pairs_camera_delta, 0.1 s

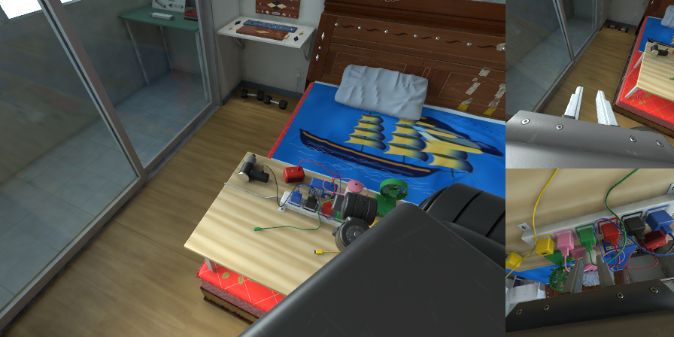R 319 131 815, 25 14 96, -91 -31 28, 24. L -568 183 445, -2 -17 99, 97 22 5, 25. Base. Head -35 48. Camera 1601, 0 -67 -74

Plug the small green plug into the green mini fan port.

R: position x=+0 y=+0 z=+1 rotation rx=-0.1 ry=+0.0 rz=+0.0 | L: position x=+0 y=+0 z=+0 rotation rx=+0.1 ry=+0.0 rz=+0.1 | base forward=+0 left=+0 turn_left=+0.0
